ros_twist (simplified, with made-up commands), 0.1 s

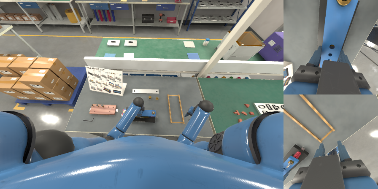R 319 -382 180, 0 0 -100, -57 -82 0, 45. L 382 24 102, 0 1 -100, -100 3 0, 56. Base. Head 0 60. Camera 97 0 928, 50 0 -87, 0 -100 0

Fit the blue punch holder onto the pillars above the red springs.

right_twist: {linear: {x: 0.000, y: 0.000, z: 0.000}, angular: {x: 0.00, y: 0.00, z: 0.00}}
right_gripper: {position: 0.045}
left_twist: {linear: {x: 0.002, y: 0.000, z: -0.012}, angular: {x: 0.00, y: 0.00, z: 0.00}}
left_gripper: {position: 0.046}
cmd_vel: {linear: {x: 0.000, y: 0.000}, angular: {z: 0.00}}
head: {pan: 0.00, tilt: 0.00}
